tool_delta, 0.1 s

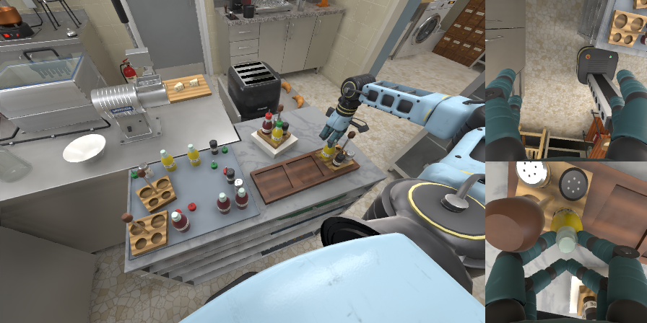R 340 502 496, 0 100 0, -77 0 -64, 18, tips 19 -16 130, 19 18 131, -19 6 126, -19 -6 126. L -464 257 10, 0 100 0, 87 0 50, 112, tips 19 66 131, 19 -66 131, -19 -66 131, -19 66 131. Base. Head -30 52. Camera 614, 0 79 61, 100 0 0

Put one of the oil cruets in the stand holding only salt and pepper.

R500501491500500500505t500497500i500504500m500504500r500496500 L500500500 B500500500 E500500
